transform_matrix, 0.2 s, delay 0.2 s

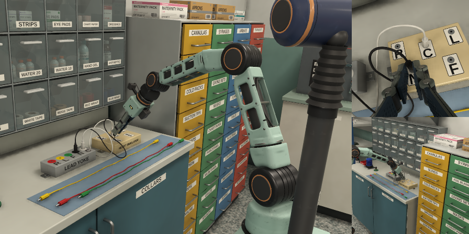R 698 -94 968, 63 5 -78, 6 -100 -2, 11. Base. Camera -214 887 1431, 52 -80 -29, -83 -56 6
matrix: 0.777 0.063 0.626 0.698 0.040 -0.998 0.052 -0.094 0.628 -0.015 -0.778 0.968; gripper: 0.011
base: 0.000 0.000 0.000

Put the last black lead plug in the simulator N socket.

matrix: 0.774 0.064 0.630 0.697 0.035 -0.998 0.058 -0.093 0.632 -0.023 -0.775 0.957; gripper: 0.000
